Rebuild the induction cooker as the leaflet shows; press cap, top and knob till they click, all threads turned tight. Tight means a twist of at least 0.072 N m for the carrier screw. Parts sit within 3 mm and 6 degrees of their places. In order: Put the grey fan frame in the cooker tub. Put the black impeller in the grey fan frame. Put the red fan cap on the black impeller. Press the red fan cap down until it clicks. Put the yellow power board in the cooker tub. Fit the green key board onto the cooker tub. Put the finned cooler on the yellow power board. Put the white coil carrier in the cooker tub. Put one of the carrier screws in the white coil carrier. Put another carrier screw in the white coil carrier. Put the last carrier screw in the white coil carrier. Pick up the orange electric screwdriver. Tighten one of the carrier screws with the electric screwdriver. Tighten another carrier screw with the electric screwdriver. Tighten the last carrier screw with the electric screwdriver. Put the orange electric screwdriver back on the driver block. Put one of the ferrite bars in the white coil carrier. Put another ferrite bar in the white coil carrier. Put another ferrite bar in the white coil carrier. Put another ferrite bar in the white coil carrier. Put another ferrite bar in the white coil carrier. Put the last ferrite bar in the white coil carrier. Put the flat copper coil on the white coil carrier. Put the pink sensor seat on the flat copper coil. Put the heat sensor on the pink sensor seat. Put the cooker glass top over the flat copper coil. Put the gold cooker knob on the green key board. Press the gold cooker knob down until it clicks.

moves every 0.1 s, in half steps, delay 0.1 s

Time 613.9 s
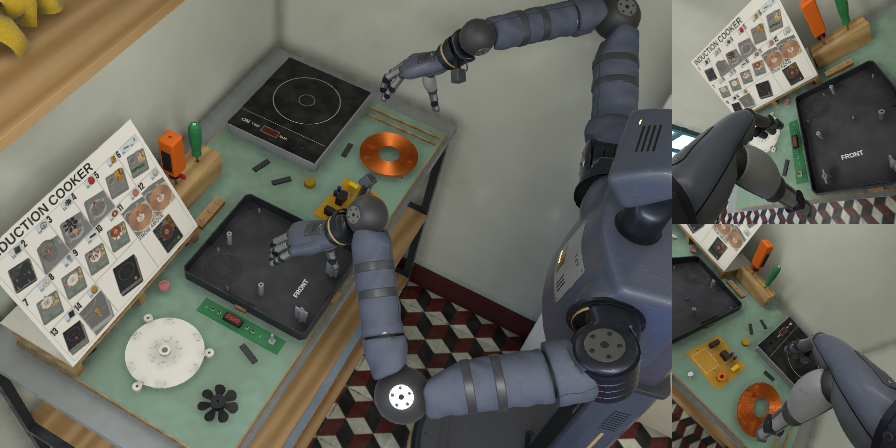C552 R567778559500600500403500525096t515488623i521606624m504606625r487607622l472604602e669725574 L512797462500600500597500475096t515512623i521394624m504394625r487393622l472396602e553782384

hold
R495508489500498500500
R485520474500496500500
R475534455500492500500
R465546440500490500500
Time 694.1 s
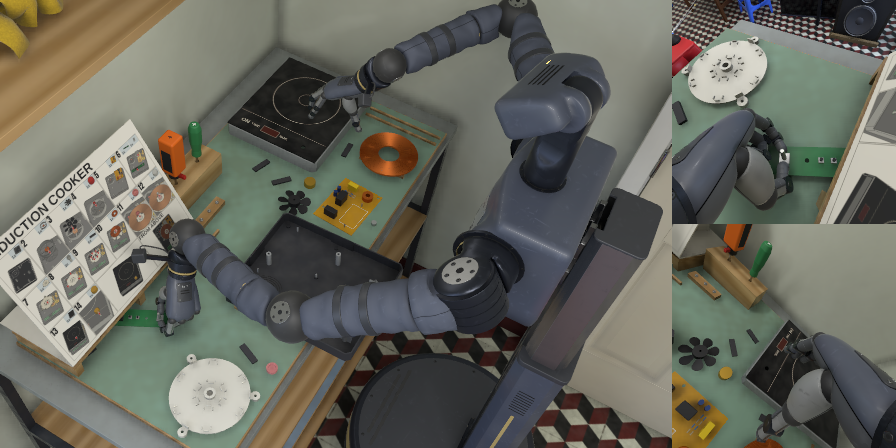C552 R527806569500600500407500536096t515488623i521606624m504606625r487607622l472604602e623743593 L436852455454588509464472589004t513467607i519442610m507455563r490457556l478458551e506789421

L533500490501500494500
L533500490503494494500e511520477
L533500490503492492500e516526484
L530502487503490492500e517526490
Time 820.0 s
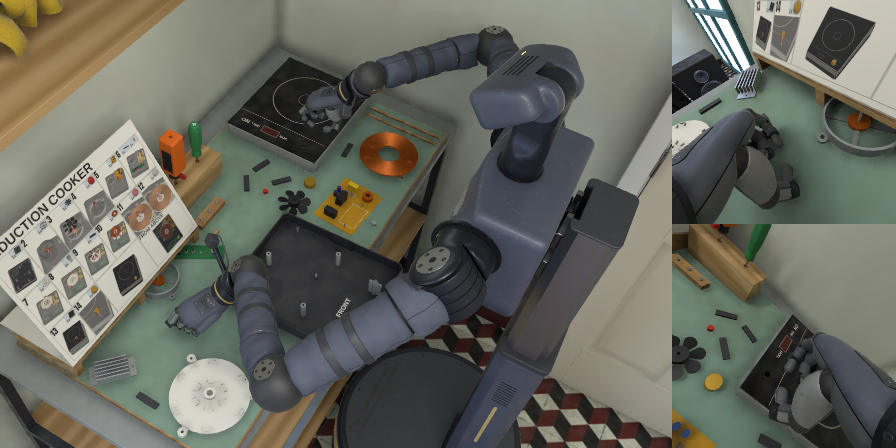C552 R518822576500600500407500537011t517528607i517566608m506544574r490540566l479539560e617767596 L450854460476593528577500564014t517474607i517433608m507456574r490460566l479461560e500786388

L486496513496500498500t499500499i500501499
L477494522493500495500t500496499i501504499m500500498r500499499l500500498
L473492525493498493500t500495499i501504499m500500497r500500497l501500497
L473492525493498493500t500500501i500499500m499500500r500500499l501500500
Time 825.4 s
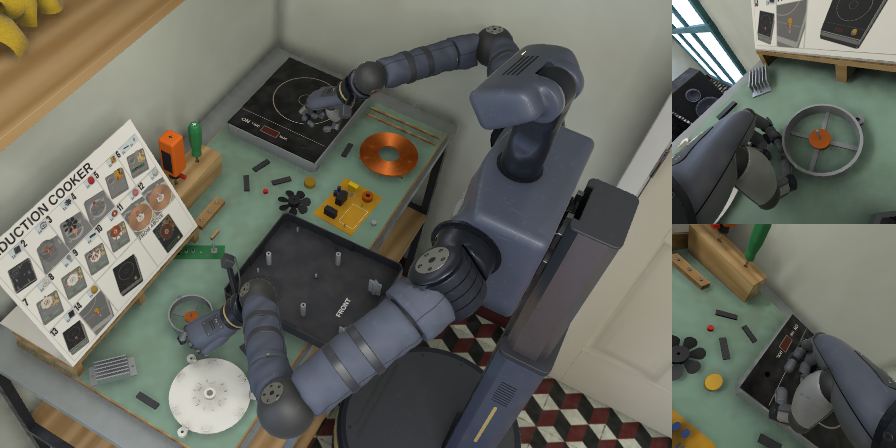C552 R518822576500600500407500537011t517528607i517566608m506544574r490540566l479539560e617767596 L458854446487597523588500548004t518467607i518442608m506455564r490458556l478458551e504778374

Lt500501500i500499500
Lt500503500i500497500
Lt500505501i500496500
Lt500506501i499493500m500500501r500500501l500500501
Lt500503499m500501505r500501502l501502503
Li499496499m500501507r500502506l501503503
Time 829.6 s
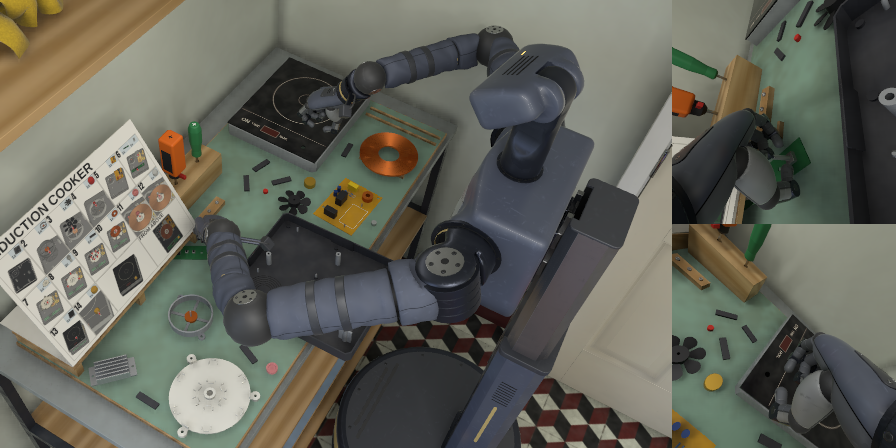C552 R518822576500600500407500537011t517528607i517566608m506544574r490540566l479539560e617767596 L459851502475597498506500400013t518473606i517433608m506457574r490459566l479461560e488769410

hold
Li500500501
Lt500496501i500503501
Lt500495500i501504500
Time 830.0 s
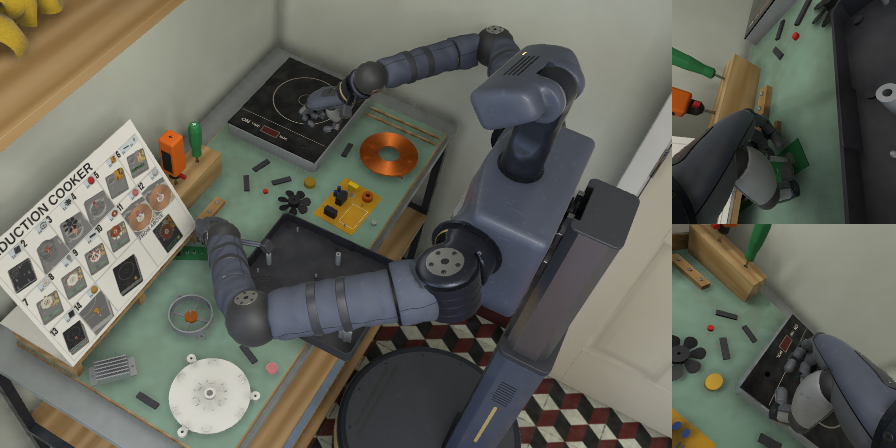C552 R518822576500600500407500537011t517528607i517566608m506544574r490540566l479539560e617767596 L459853503474597499505500400013t518473606i517434607m506457574r490459566l479461560e489770410

Lt500497500i501505500
Lt500502500i501505500
Li500505500
Li500505500
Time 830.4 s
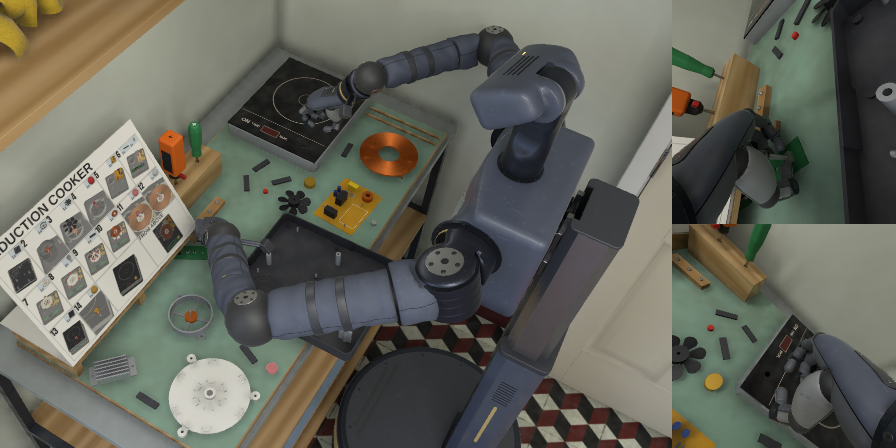C552 R518822576500600500407500537011t517528607i517566608m506544574r490540566l479539560e617767596 L459853503474597499505500400009t518471606i518438608m506456574r490459566l479461560e489770411

Li500505500
Li501504501
Li501504501
Li501504500
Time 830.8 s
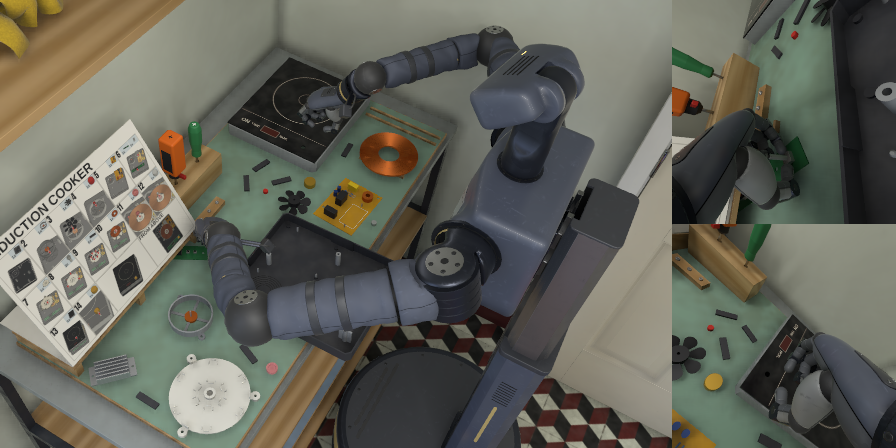C552 R518822576500600500407500537011t517528607i517566608m506544574r490540566l479539560e617767596 L459853503474597498506500400007t518473607i519445608m506457574r490459566l479461560e489770411

Lt500497499i500502499
L500504498t501490496i501506495m500500497r500500498l500500498
Lt501485493i502510492r500500497l501500497
Lt501485493i502513491m500500497r500500497
Lt501487493m500500497r500500497l501499497
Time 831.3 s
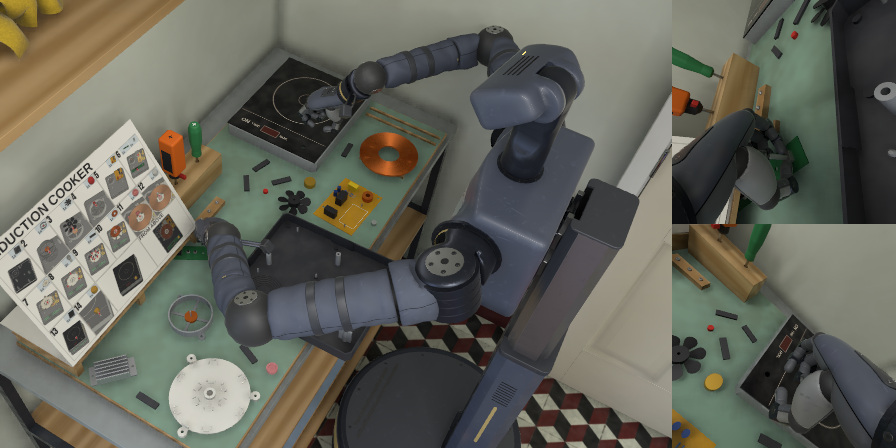C552 R518821576500600500407500537011t517528607i517566608m506544574r490540566l479539560e617767596 L459853502474597498506500400004t518469607i519444608m506456572r490459564l479461558e489770410

Li503515490m500500497r500500497
Lm500500497r500500497l500500498
Lm500500497r500500497l500500498
hold
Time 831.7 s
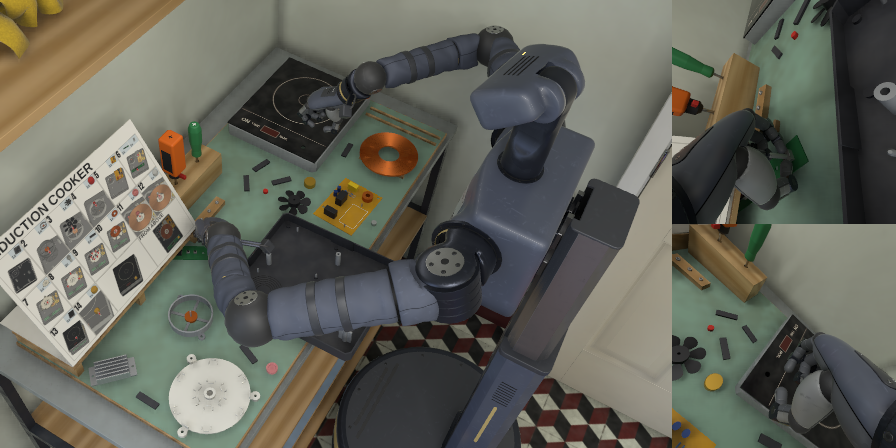C552 R518822576500600500407500537011t517528607i517566608m506544574r490540566l479539560e617767596 L459853502474597498506500400003t518468607i519444608m506456569r490459560l479460555e489770410

L500504500500498500500i503515490m500500497r500499497l500499498
L504500502500492500500
L506498503500482500500
L509498505500472500500i503516489m500500497r499499499l500499499
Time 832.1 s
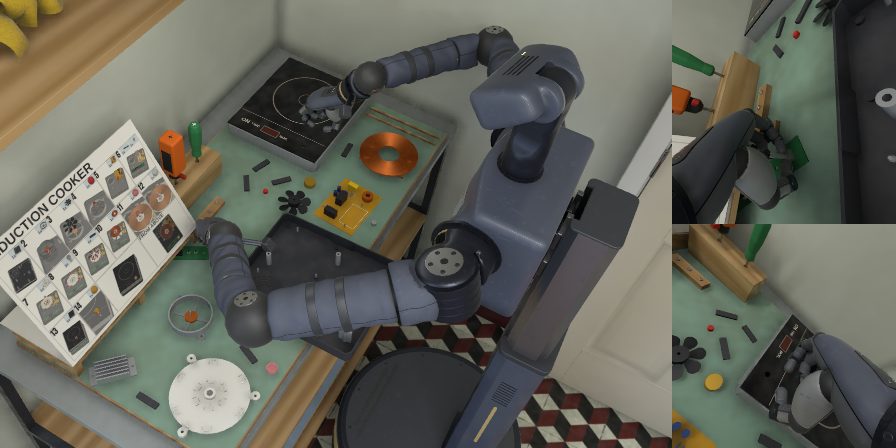C552 R518822576500600500407500537011t517528607i517566608m506544574r490540566l479539560e617767596 L459853502475597497509499400003t518468607i519444608m506456566r490459557l479459552e489771410

L511498507500464502500
L513498512500460502500
L513498514502460502500i503515490m500499498r500499499
L514500518502462500500e507524525
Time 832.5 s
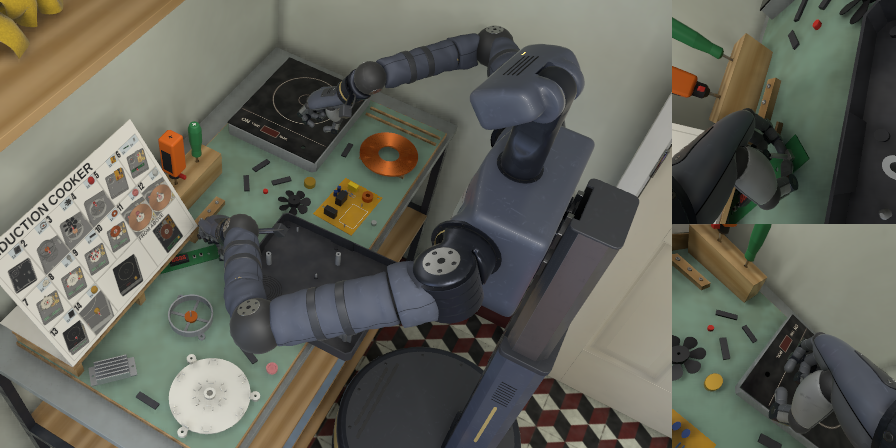C552 R518822576500600500407500537011t517528607i517566608m506544574r490540566l479539560e617767596 L462853504477597491535499406003t519468607i519444608m506456564r490458556l478458551e491777411

L516500518500462500500t499490493i503514491
L520498520498460502500t499493494i502513492
L522500523500460502500i502512493
L525500525500462500500t499492494i502513492
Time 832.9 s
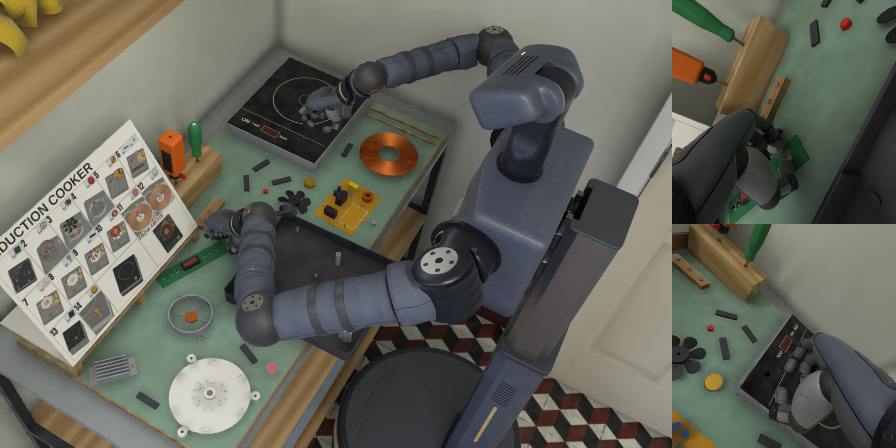C552 R518822576500600500407500537011t517528607i517566608m506544574r490540566l479539560e617767596 L465853508480597484561500420003t519468607i520444608m506455562r490457556l478458551e492782417

L527500527500462500500t499493494
L529500530498466500500t499494495i501512492
L527498531498470502500
L526498533500476500500e514506554
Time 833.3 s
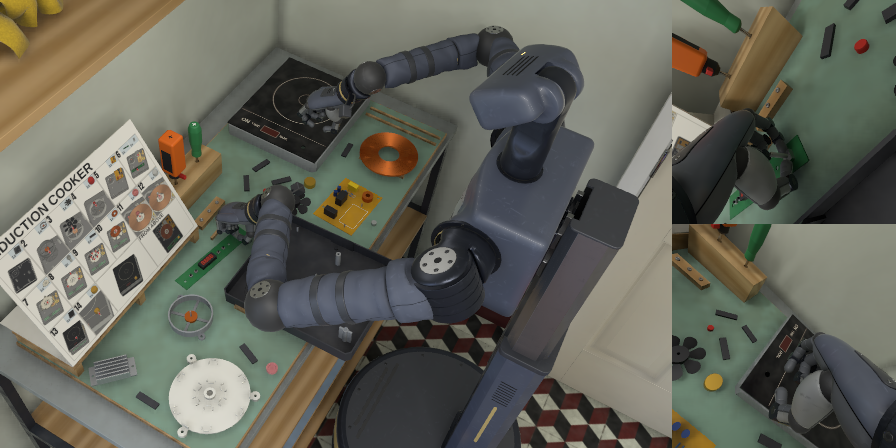C552 R518822576500600500407500537011t517528607i517566608m506544574r490540566l479539560e617767596 L470853513484597480578500437003t518468607i520444609m506455562r490457556l478458551e496787427

L524500533500480500500
L521500531498482502500
L517500526498486502500
L510500515500492500500
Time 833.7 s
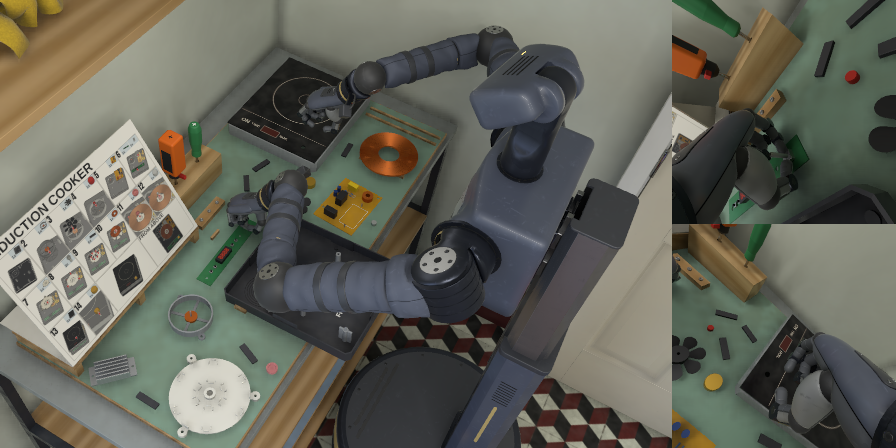C552 R518822576500600500407500537011t517528607i517566608m506544574r490540566l479539560e617767596 L476853520488597477588500452003t518468607i519444608m506455562r490457556l478458551e499789438

L504500504
hold
hold
hold
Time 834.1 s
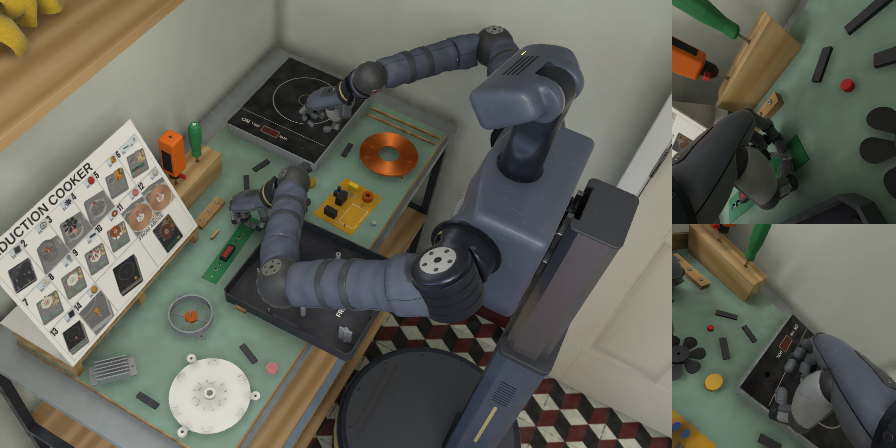C552 R518822576500600500407500537011t517528607i517566608m506544574r490540566l479539560e617767596 L477853522488597477589500454003t518468607i519444608m506455562r490457556l478458551e500789441

Rt500497504i500504506m500500505
Rt500487513i500516515m499504521
Rt501475517i502529516m498525542
Rt500467512i503530509m500548543
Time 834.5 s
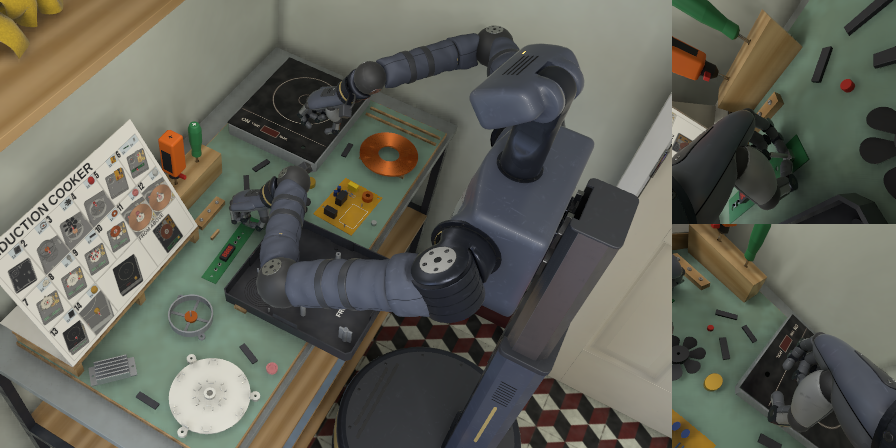C552 R518822576500600500407500537019t518524613i517573616m506543582r490540566l479539560e617767596 L477853522488597477589500453003t518468607i519444608m506455562r490457556l478458551e500789441

Rt499473503i506520501m501556526
Rt497486498i505509498m502535507
Rt498495498m501518500
hold
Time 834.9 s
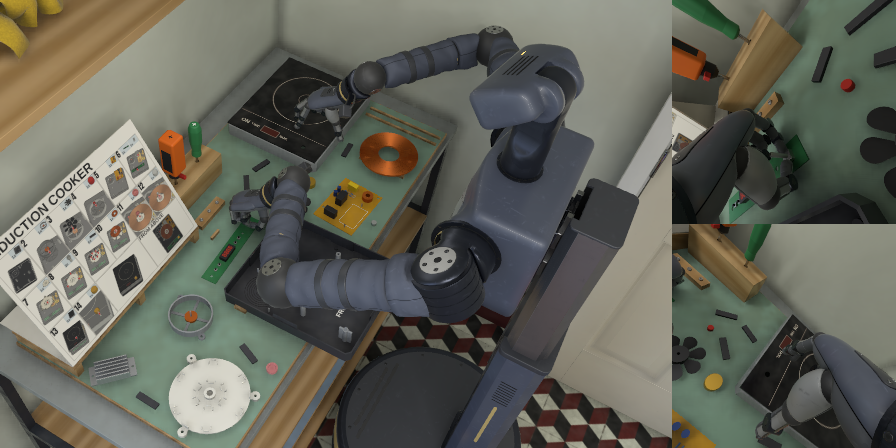C552 R518822576500600500407500537096t517490624i522602625m506600626r490540566l479539560e617767596 L477853522488597477589500453003t518468607i519444608m506455562r490457556l478458551e500789441

hold
hold
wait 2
R488502480t499510502i500499500m500496500 L500476500
R474506461t499518502i500491500m500488500 L500452498
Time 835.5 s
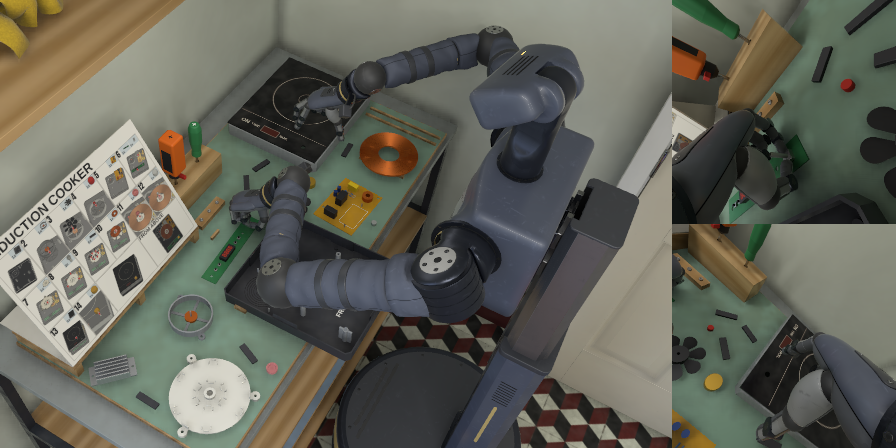C552 R518822576500600500407500537096t516488623i523601626m506606625r490540566l479539560e617767596 L477853522488597477589500453003t518468607i519444608m506455562r490457556l478458551e500789441

R464508445500502500500t500516501m500488500 L498434486502498500500t498493494i502513491
R459508439t500511500i501494499m500488500 L494430469t498494495i502513492e474470467
R457508437t500511500i501493499m500488500 L489438440502494498500t498493494i502513491e471472440
R457508437t500514500i500491500m500488500 L486454416504492496500t499492494i503515490e474480416
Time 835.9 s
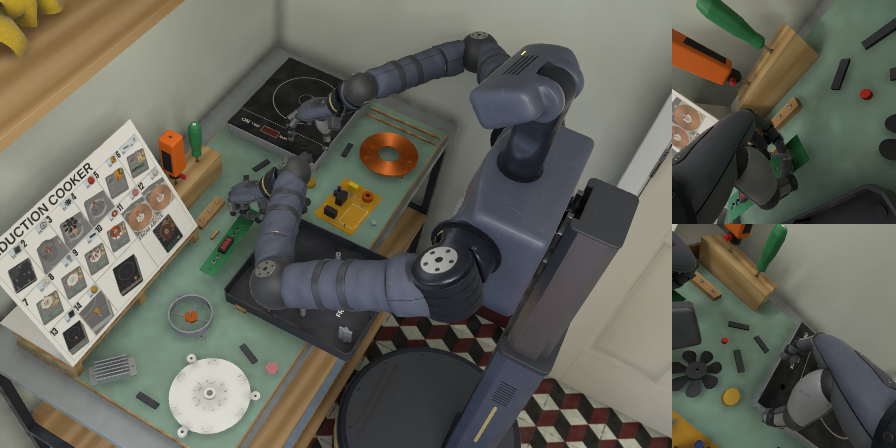C552 R511823566500600499407500538071t515506625i523592626m506593625r490540566l479539560e607771594 L476840519488597478589501454003t518468607i519444609m506455562r490457556l478458551e496785437

R457510437500502500500t500513500i500490500m500488500 L483468401506492497500t499490493i503516489e480486399
R457508437t500510500i500489500m500488500 L482474397506492497500t499489492i503517488e488486394
R457508437502502500500t500509500i500489500m500488500 L482480397506490497500e496486395
R459510437t500502500i500487500m500489500 L482480397506490497500e502482396
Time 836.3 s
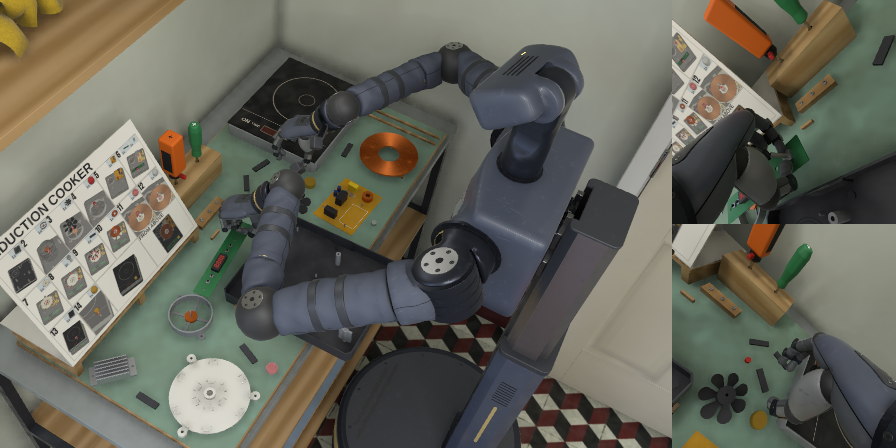C552 R503825554500600499408500539045t515520625i524581626m506579625r490540566l479539560e593775589 L474833502490598482591501459003t518468607i519444609m506455562r490457556l478458551e492781417

R459510437500502500500t500503500i500493500m500495500 L482478397506492497500e508476394
R457508439t500500499i500498500m500499500 L482476399506492497500t499491493i502515490e514470395
R457508439t501508498i500497499m500497499l500500499 L484478397506490497500t498494495i501512492
R459510437t500502500i500498500m500498500l500500501 L484478397506490497500i502513492
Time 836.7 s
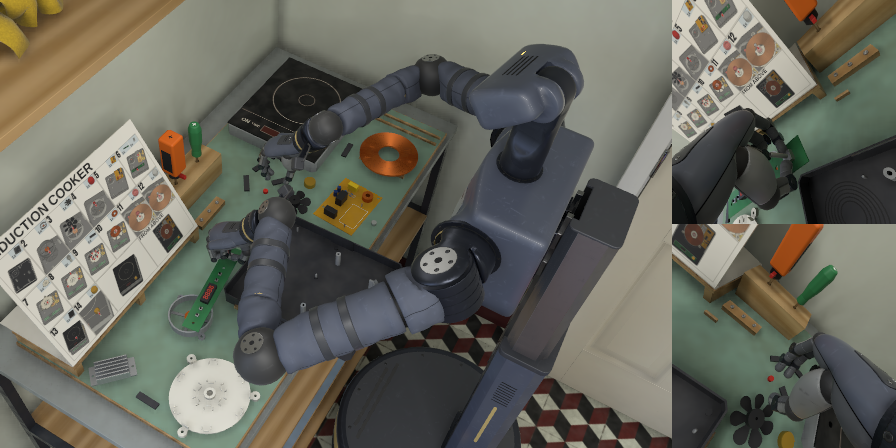C552 R493827539500600499408501540027t515526624i524569626m506568625r490540566l479539560e580778580 L469828478494599487594501466003t518468607i519444609m506455562r490457556l478458551e494776394

R459510437500502500500t500504499i500496499m500497499l500500499e445506451 L482478397506490497500i500512492
R459508437t501508498i499494498m500495498r500500497l500500498e446504447 L482478399506492497500t500495495
R457508439500502502500t500498500i500501500m500501500r500500501l501500500e450504446 L482478399506492497500
R459508439500502502500i500502501r500500501l500500501 L482478397506490499500
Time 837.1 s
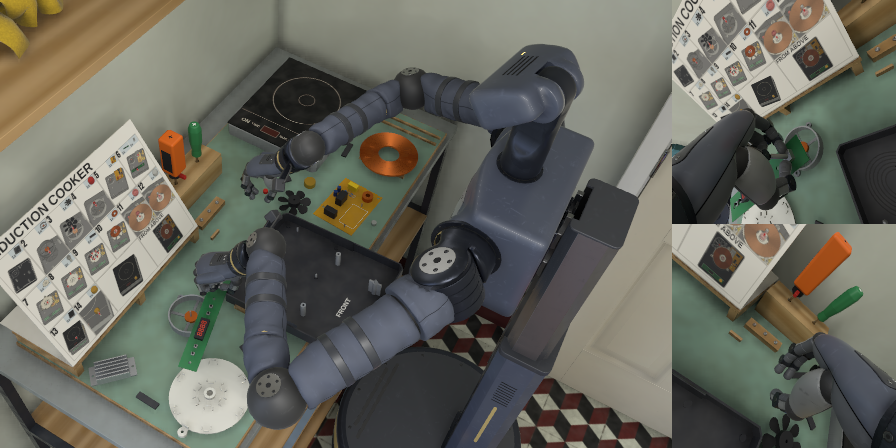C552 R485829527501600500409501541020t515530623i524565625m506565625r490540566l479539559e568780569 L466824458497600492596501472003t517467607i519444609m506455562r490457556l478458551e502768372

R459508439t499494502 L484478397506490499500
R459510437500502500500 L484478399506492497500
R461516439 L483482405506492497500
R464520445 L486490416504492496500
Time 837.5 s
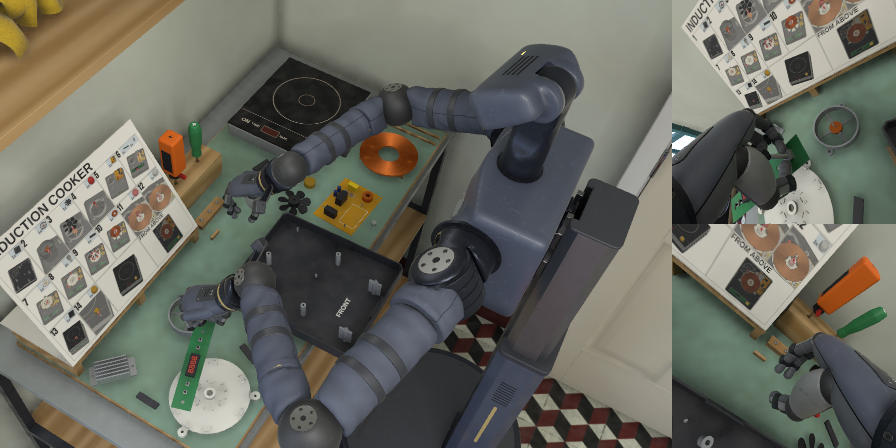C552 R476831514500600499409501542023t515527624i524566625m506566625r490540566l478539560e558781556 L463819437498600496598501478003t517467607i519444609m506455562r490457556l478458551e515757355

R472526461 L490508445504494498500
R483532476e488506468 L495522473
R491536489500502502500 L499520494t500494495i502514491
R496534496 L500508500i502513491
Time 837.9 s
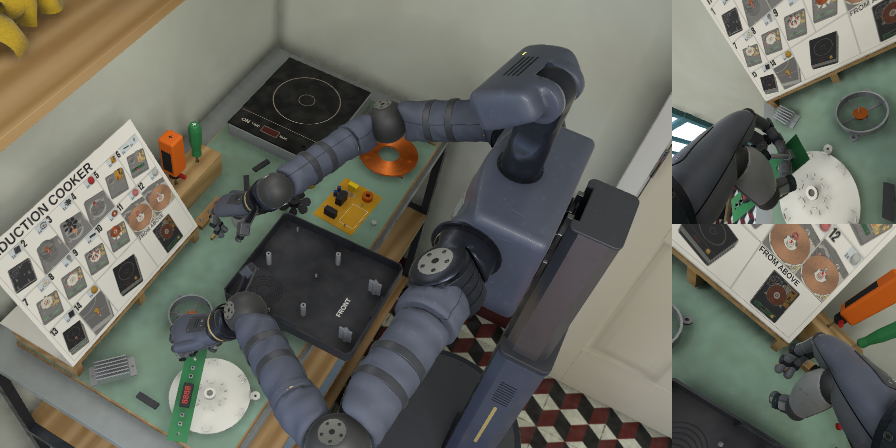C552 R470836503501600500409501542024t515527625i524566626m506566625r490540566l478539560e554783546 L461819422500600500598500483003t517467607i519444609m506455562r490457556l478458551e523750349

R500534498
R500532500
R502520500
hold
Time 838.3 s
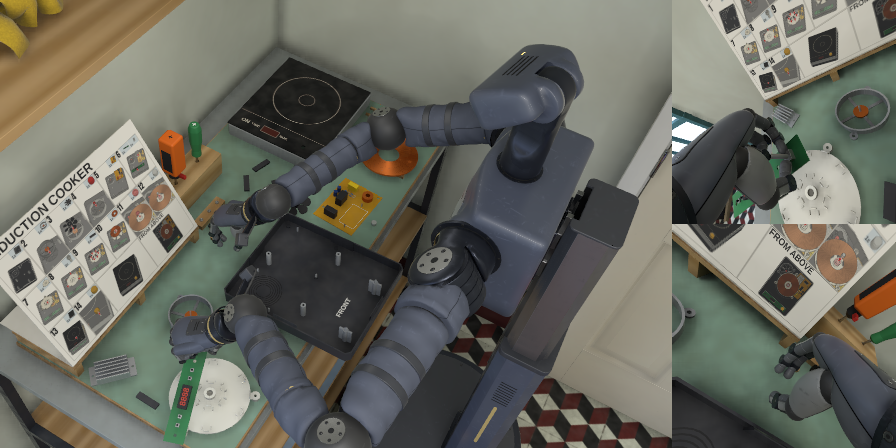C552 R469844502500600499410500543024t515527625i524566626m506566625r490540566l478539560e554786543 L460821421500600500598500483003t517467607i520444609m506455562r490457556l478458551e523751349

hold
R502474504 L497510522494504499500
R507450511 L495522544490506501500
R520438537500498500500e510472554 L493532564486508500500
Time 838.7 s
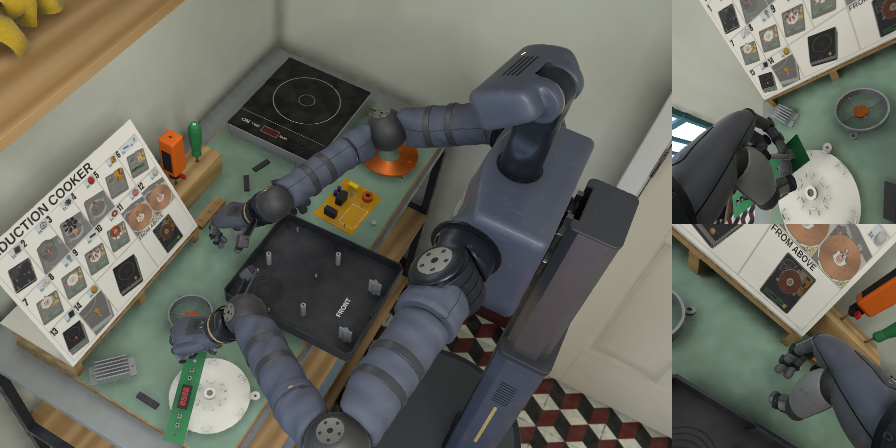C552 R469845503500600499410500543024t515527625i524566626m506566625r490540566l478539560e554786544 L460821422500600500598500483003t517467607i520444609m506455562r490457556l478458551e521752350

R539444565 L491540574484510500500
R552458589 L490542581482512500500e437556573
R559476598500498498500 L492540584482512502500e440550580
R561484600 L494536582482512502500t501493494i502514490
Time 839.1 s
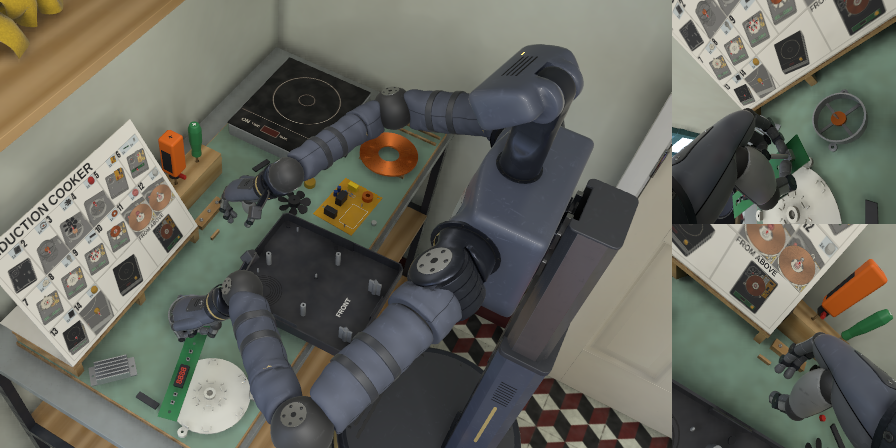C552 R476832514499600500409500542024t515527625i524566626m506566625r490540566l478539560e560781558 L458830437500599488597497475003t517467607i520444609m506455562r490457556l478458551e509763362

R561484598500498500500 L498536582486512500500t501491494i502515489
R559484596500496500500e576482577 L501528591490512501500t500494495i502513491
R559486596e578476572 L507520597492512501500t499496496i502511493
R561486598500498498500 L512512602496512502500t500494495i503513491
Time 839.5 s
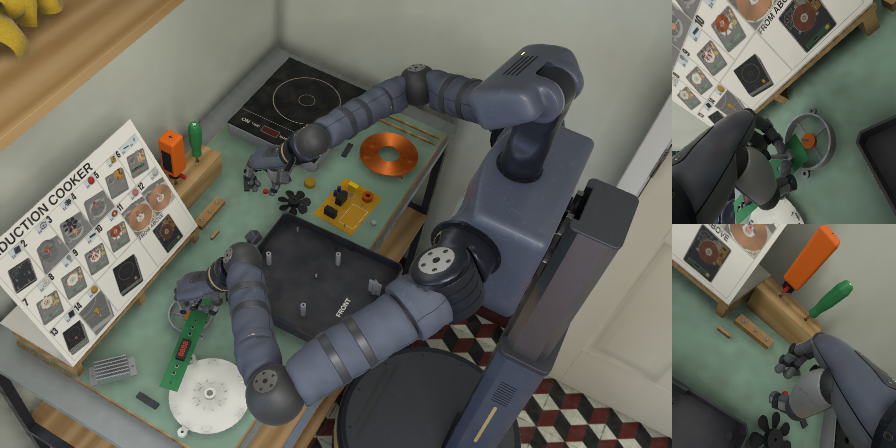C552 R488828535499600500409499541024t515527625i524566626m506566625r490540566l478539560e575779576 L457837455498597477594494467003t518468607i519444609m506455562r490457556l478458551e499773380

R561484598 L518508603498512502500t499498497i502509494l500500499
R559482598500498500500 L520504603500512502500t499497496i502511493
R559484598 L522504603500510500500t500495495i503512492e486516589
R559486596500498498500 L525504598500508500500t500493495e490512585
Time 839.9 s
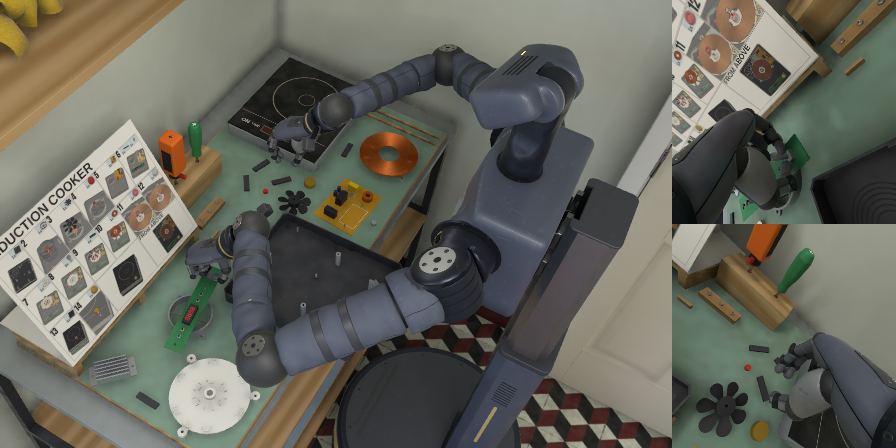C552 R501825556499600500408499539024t515527625i524566626m506566625r490540566l478539560e593775589 L460839477496597475591494459004t517468608i519444608m506455562r490457556l478458550e494780399

R556486591498496498500 L528504592500508500500e497512580
R546486574 L532504586e501514577
R532490550 L535506581502504500500t499497496i502508495e505512575
R515494524 L535506579502504500500
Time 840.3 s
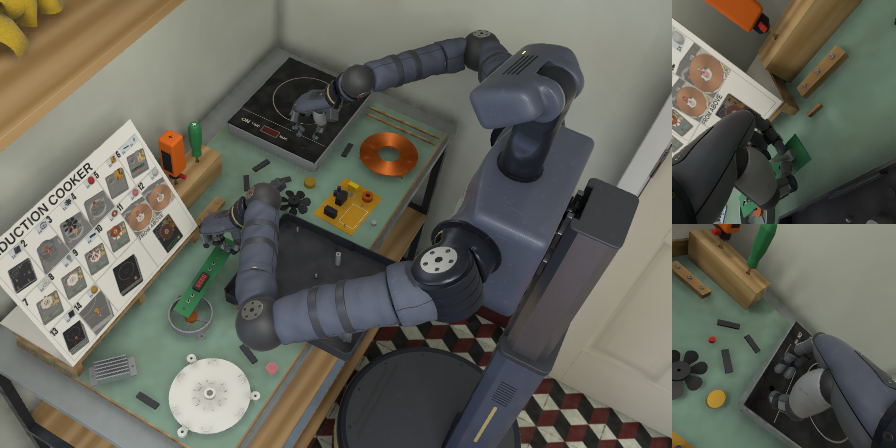C552 R513822575500600499407500537024t515527625i524566626m506566625r490540566l478539560e611769595 L466840497495597475589493454004t518468608i519445608m506455562r490457556l478458550e493782417

L535506577
R500500500 L534514568500502500500
L530524558
R500500500 L523534545500502502500
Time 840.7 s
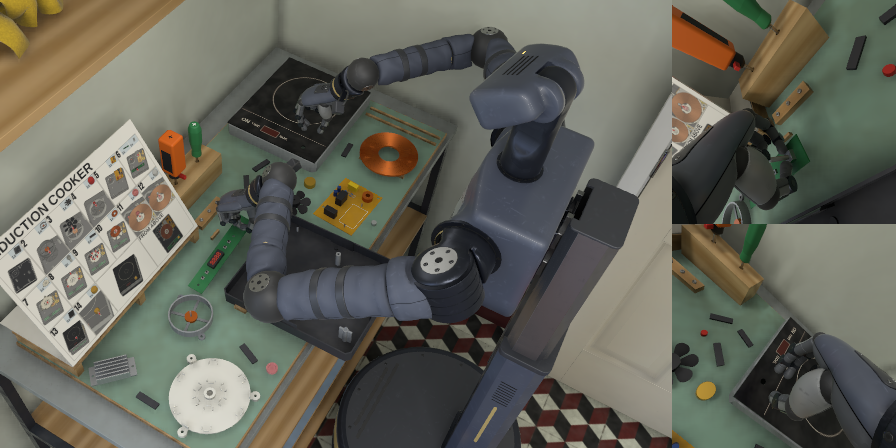C552 R514821578500600499407500537024t515527625i524566626m506566625r490540566l478539560e614768596 L473842513494597476588493452004t517469607i520445608m506455562r490457556l478458550e495785432

L516538534
L510536521
L505530511i501507496
hold
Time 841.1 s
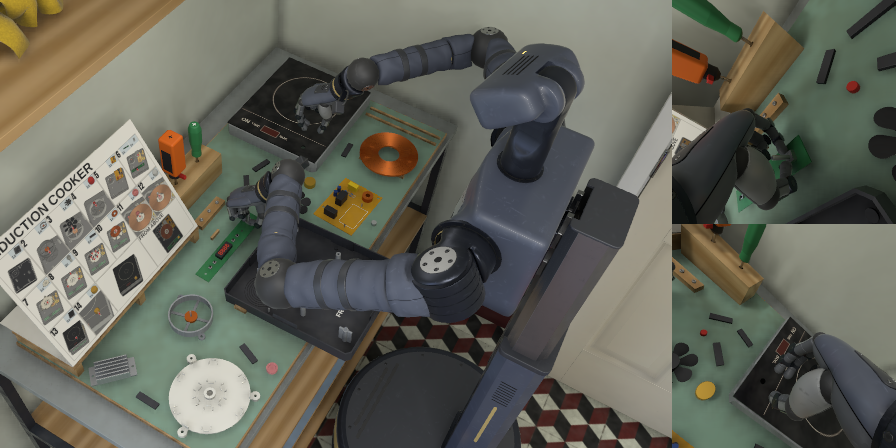C552 R515821578500600499407500537024t515527625i524566626m506566625r490540566l478539560e614768596 L477850521493597475587494452004t517469607i520445608m506455562r490457556l478458550e500789441

L500504500i500507496
hold
Lt500497497
Lt500498498i501506497
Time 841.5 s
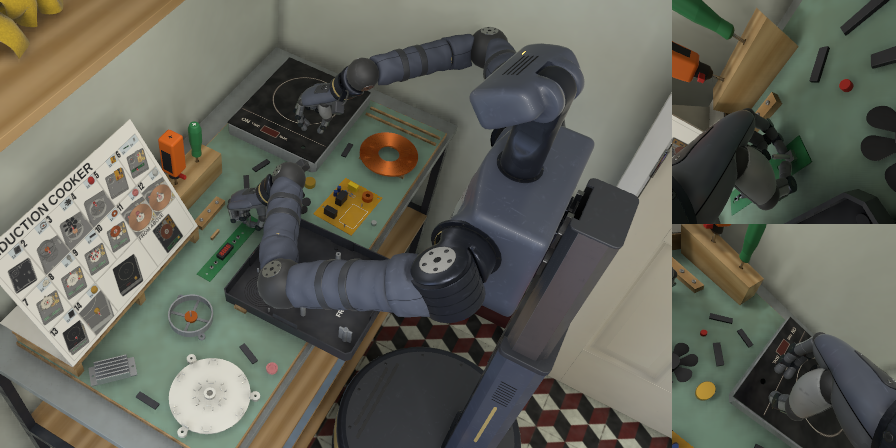C552 R514821578500600499407500537024t515527625i524566626m506566625r490540566l478539560e614768596 L477852522493597475587494452004t517469607i519445608m506455562r490457556l478458550e501790441

Lt500499499i501502499
Lt500501500i500499500
Lt500502500i500498500
Lt500504501i500496500
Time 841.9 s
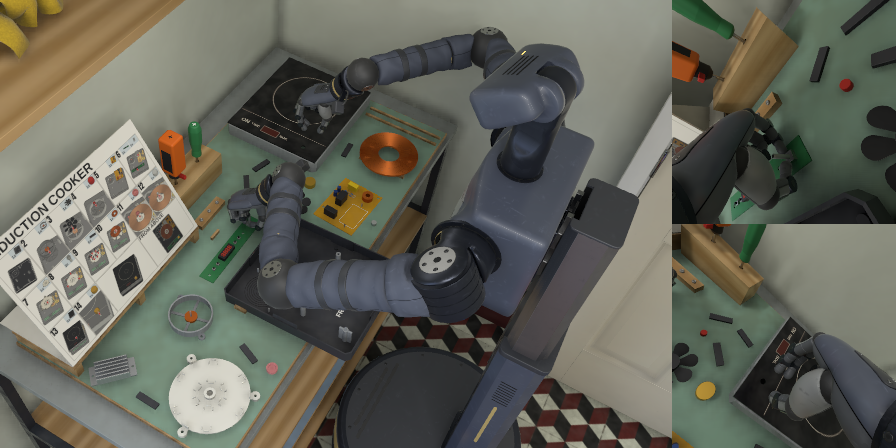C552 R514821578500600499407500537024t515527625i524566626m506566625r490540566l478539560e614768596 L477852522493597476587494452004t517469607i519444608m506455562r490457556l478458550e501790441

Lt500506500i499490500m500501504r500501502l500500502
Lt500502499m500502507r500502506l500501503
Li499494500m500502507r500501504l501502506
L500496500m500500506r500502504l501501503
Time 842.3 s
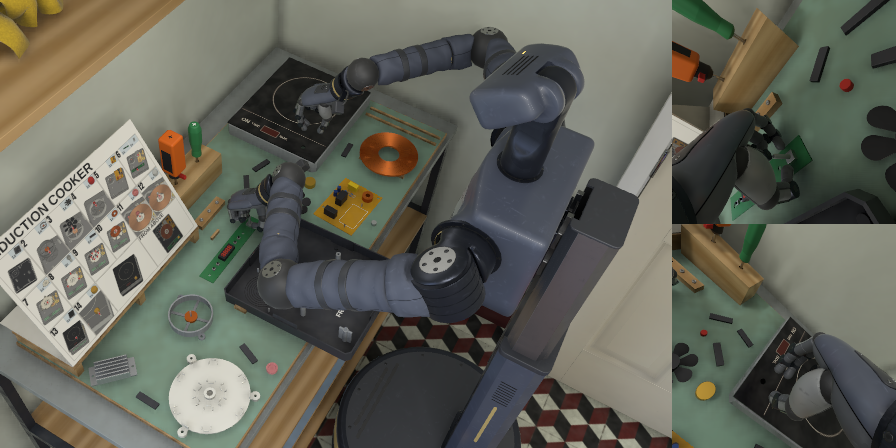C552 R514821578500600499407500537024t515527625i524566626m506566625r490540566l478539560e614768596 L477852522493597476587494452013t517474607i518437608m506456565r490458557l478458551e501790441

L500480500m500500505r500501505l501502503e490486497
L500460500l501501503
L500452500m500500502r500499503l501501503
L500458500r500500502
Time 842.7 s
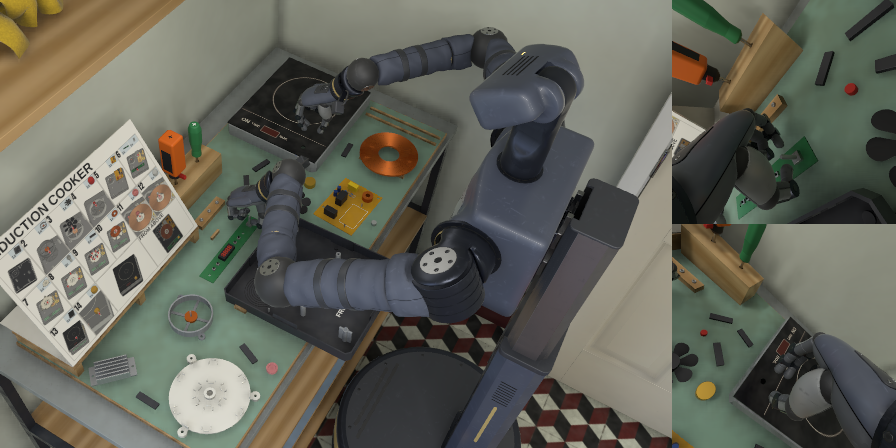C552 R514821578500600499407501537024t515527625i524566626m506566625r490540566l478539560e614768596 L477849522493597476587494452013t517473606i518434608m506457573r490460564l479461556e499787441

L500474500r500500501l500500501
hold
Ll500500501
hold
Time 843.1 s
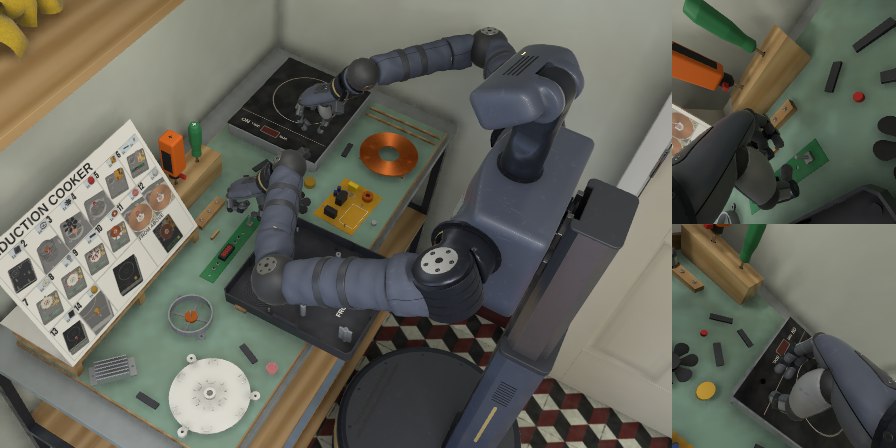C552 R514821578500600499407500537024t515527625i524566626m506566625r490540566l478539560e614768596 L477842522493597476587494452013t517473606i518433608m506457574r490460566l479461559e498785440

R498500496 L500496498
R488504480 L499480490
R475508459500502500500 L497464475502498498500
R457512435500506500500e437516485 L488464444504494498500
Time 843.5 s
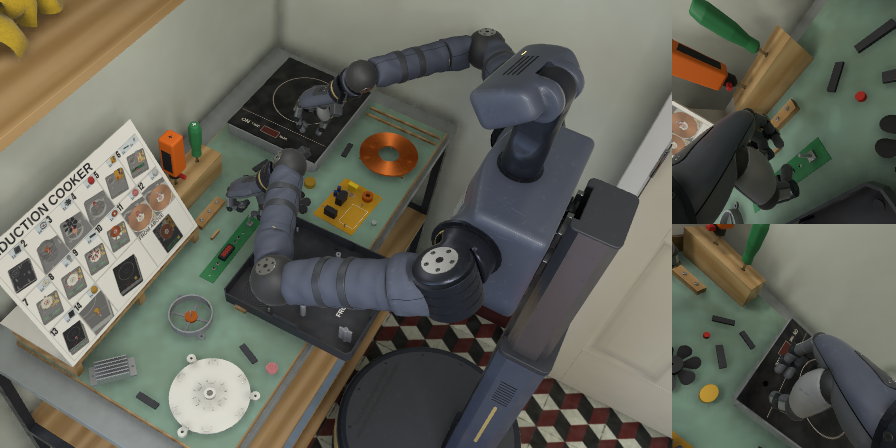C552 R513822576500600499407500538024t515527625i524566626m506566625r490540566l478539560e612768596 L477839520493597476587494452013t517473606i518433608m506457574r490460566l479461560e497785440

R445514417502506500500 L484472416506492499500
R440514408502506500500 L482478397508490499500e480488397
R442516407500506500500 L482478395508490499500
R442516409500506500500 L482476397506490499500
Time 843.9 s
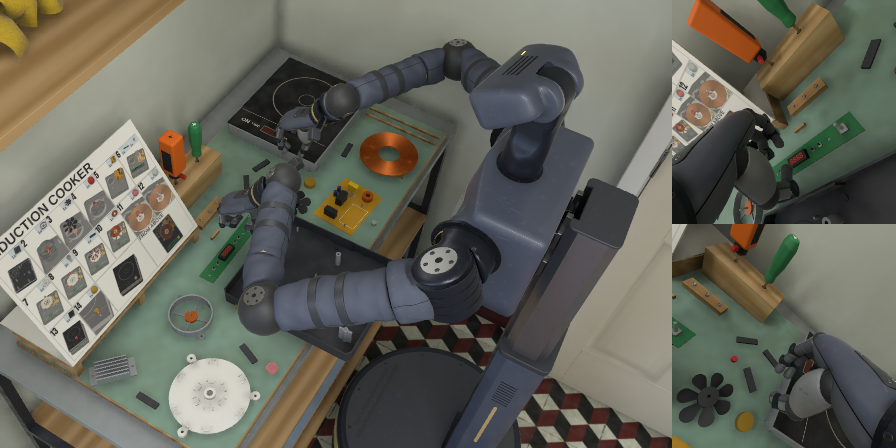C552 R501825558500600500409500542024t515527625i524566626m506566625r490540566l478539560e597773591 L474833502495598481590496457013t517473606i518433608m506457574r490460566l479461560e493783423

R444516411500506500500e412522445 L484478397506490499500
R444516411500506500500e416516442 L482478397506490499500
R442514409502506502500e419516434 L482478397506490499500
R440514408502506502500e422516426 L482478397506490499500
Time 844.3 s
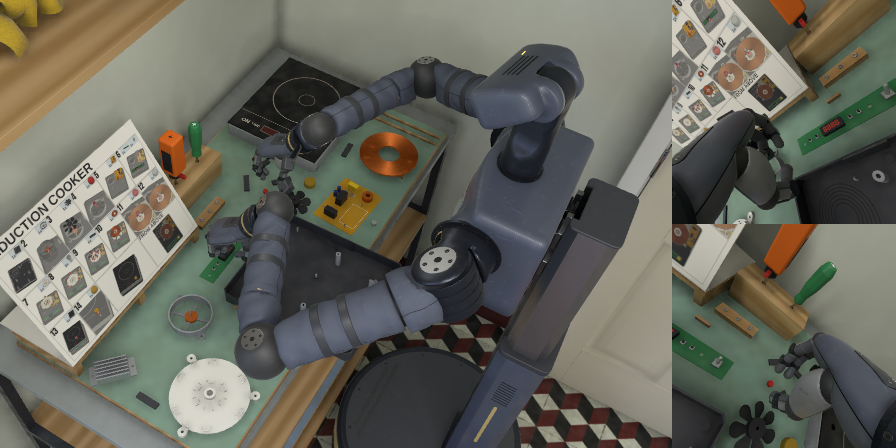C552 R489829539501600499411501546024t515527625i524566626m506566625r490540566l478539560e578778579 L470828481497599486593498463013t517473606i518433608m506457574r490460566l479461560e493779400

R442516409500506500500e427514421 L484480397506490499500
R444516411500506500500e429510415 L482478397506490499500
R444516411500506502500e436508412 L484478397506490499500
R445518415500506502500 L482478397508490499500
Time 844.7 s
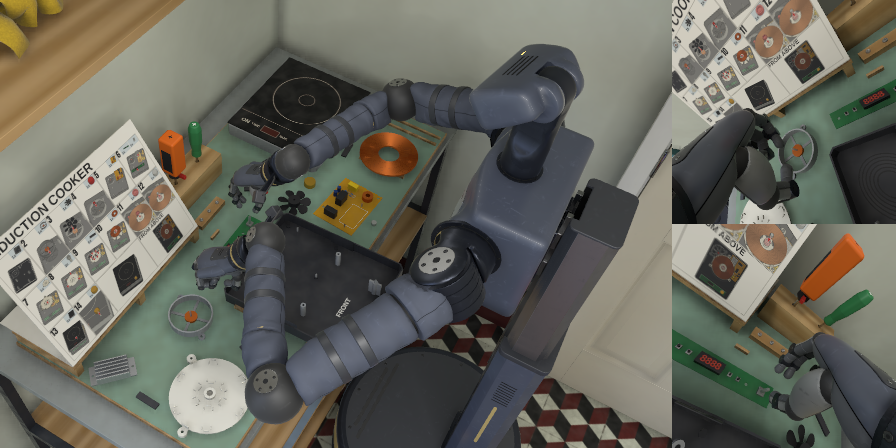C552 R477832520501600500413501550024t515527625i524566626m506566625r490540566l478539560e562781562 L466824459498600490595499470013t517473606i518433608m506457574r490460566l479461560e500772378

R451526422500506500500e452496414 L482478397508490499500
R464536443e463490433 L484478397506490499500
R478540467500502502500e481498456 L484478399506490499500
R491542487 L483482405506490499500
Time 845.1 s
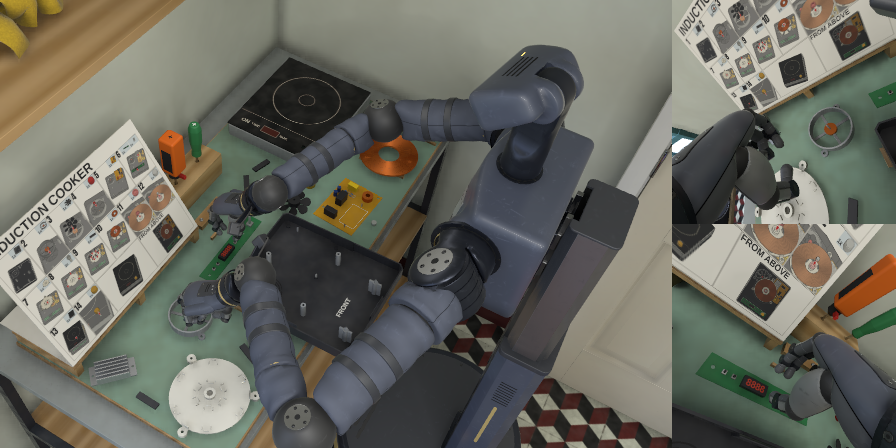C552 R468839505501600500415501553024t515527625i524566626m506566625r490540566l478539560e552781544 L463819437499600496597500477013t517473606i518433608m506457574r490460566l479461560e511761359

R498540496 L486488416506492499500
R500524500 L492508445504494498500
R500508500 L495524471
L499522492
